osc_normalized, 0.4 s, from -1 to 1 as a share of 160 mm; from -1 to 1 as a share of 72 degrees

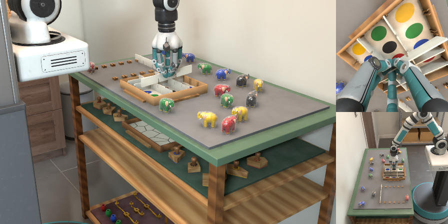R 511 13 84, 3 1 -100, 0 100 1, 10, tips 0 -9 146, 9 -2 150, 8 13 146, -8 12 146, -11 -3 147. Base. Camera -309 -1164 522, 53 76 -38, 82 -57 0

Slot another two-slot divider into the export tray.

[-0.006, 0.005, -0.009, -0.067, 0.044, 0.014, 1.00, 0.000, 0.000, 0.000, 0.006, 0.006, 0.000, 0.000, 0.000, 0.000, 0.000, 0.000, 0.000, 0.000, 0.000, 0.000, 0.000, 0.000, 0.000]
